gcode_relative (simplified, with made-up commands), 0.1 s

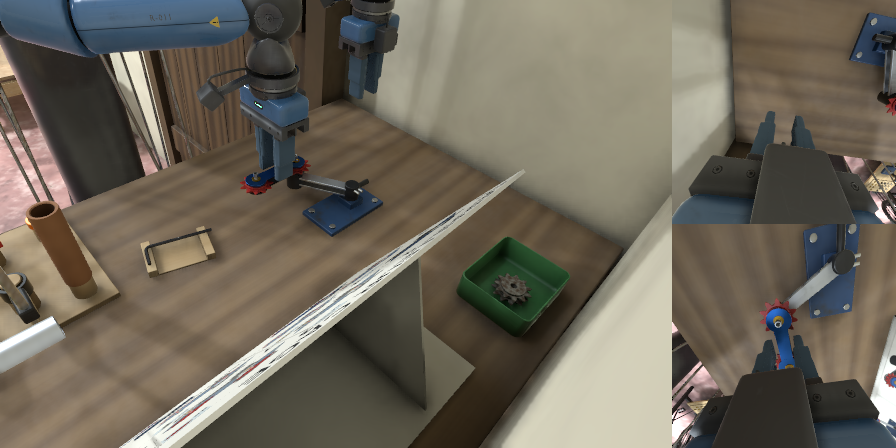R 368 134 894, 0 0 -100, 100 1 0, 28. L 321 371 937, 0 0 -100, 0 -100 0, 26. Base. Camera 808 -184 1276, -51 53 -68, 68 73 6

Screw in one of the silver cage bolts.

T1 G91 G1 X0.1 Y-0.9 Z8.4 A0.0 B0.0 C2.0 S27.7
